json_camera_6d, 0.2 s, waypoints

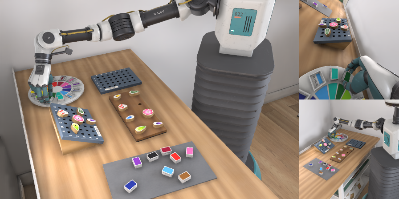R -413 -9 1153, -1 81 59, -8 59 -81, 29, tips 15 25 124, 24 68 125, 6 68 125, -10 42 59, -21 41 53. Base. Camera 703, 1 -81 -58
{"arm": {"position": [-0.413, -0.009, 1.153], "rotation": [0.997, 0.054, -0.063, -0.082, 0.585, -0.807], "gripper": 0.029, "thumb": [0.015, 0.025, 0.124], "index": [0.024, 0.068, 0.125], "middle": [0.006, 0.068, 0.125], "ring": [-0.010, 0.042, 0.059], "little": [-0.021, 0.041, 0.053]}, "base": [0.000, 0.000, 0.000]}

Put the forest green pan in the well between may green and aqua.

{"arm": {"position": [-0.413, -0.009, 1.153], "rotation": [0.997, 0.054, -0.062, -0.082, 0.585, -0.807], "gripper": 0.035, "thumb": [0.015, 0.020, 0.124], "index": [0.024, 0.072, 0.125], "middle": [0.006, 0.073, 0.125], "ring": [-0.010, 0.042, 0.059], "little": [-0.020, 0.040, 0.053]}, "base": [0.000, 0.000, 0.000]}
